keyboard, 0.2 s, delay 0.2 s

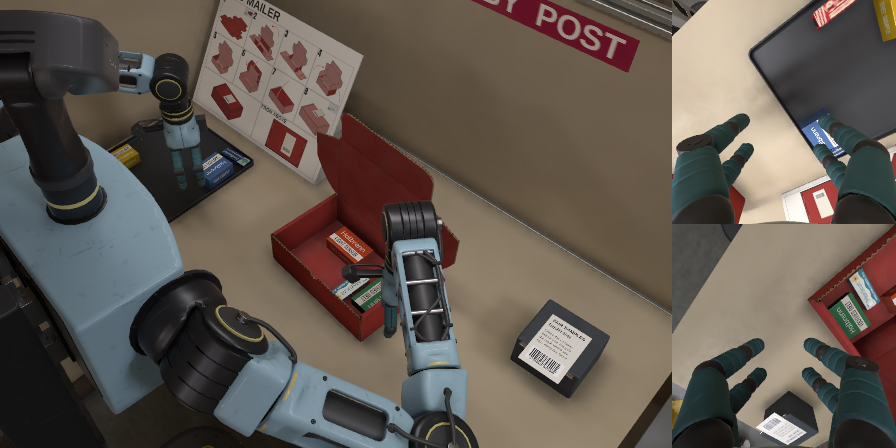R 99 953 631, 0 100 0, -2 0 100, 40, tips 18 -28 131, 19 28 131, -19 28 131, -19 -28 131. L -299 1007 1027, 0 100 0, -23 0 97, 71, tips 18 44 131, 19 -44 131, -19 -43 131, -19 43 131. Base. Camera 1919, 0 76 65, 100 0 0

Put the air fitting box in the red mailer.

L> a52 f2 w36 q9 x15 thumb 0 -4 0 index 0 5 0 middle 0 3 0 ring 0 -4 -1
